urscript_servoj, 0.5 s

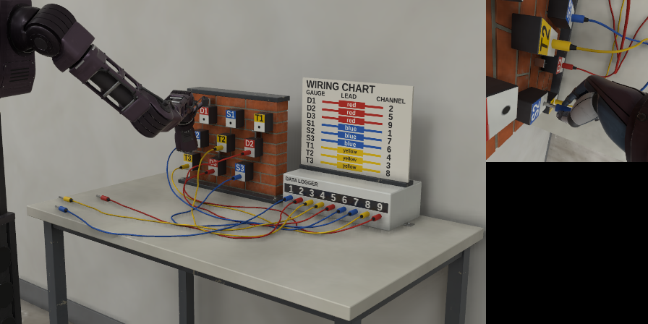R joints 33 33 -28 75 45 -62 151, 625 -232 146, 77 52 -36, -17 -39 -91, 3, tips 14 28 104, 13 50 105, 6 38 53, -8 36 47, -19 35 43. Torso joints 816. Base. Camera -1294 -1157 561, 91 35 -22, 36 -93 0
servoj([0.5832, 0.5742, -0.4873, 1.3070, 0.7795, -1.0756, 2.6314])
rq_move(245)
set_thumb([0.014, 0.028, 0.104])
set_index([0.013, 0.050, 0.105])
set_middle([0.006, 0.038, 0.053])
set_ring([-0.008, 0.036, 0.047])
set_little([-0.019, 0.035, 0.043])
set_torso([0.816])
set_base([0.000, 0.000, 0.0000])

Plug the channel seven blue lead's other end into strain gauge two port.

servoj([0.5918, 0.5700, -0.4874, 1.2925, 0.7814, -1.0741, 2.6244])
rq_move(255)
set_thumb([0.015, 0.035, 0.102])
set_index([0.014, 0.042, 0.103])
set_ring([-0.009, 0.036, 0.047])
set_little([-0.018, 0.035, 0.043])
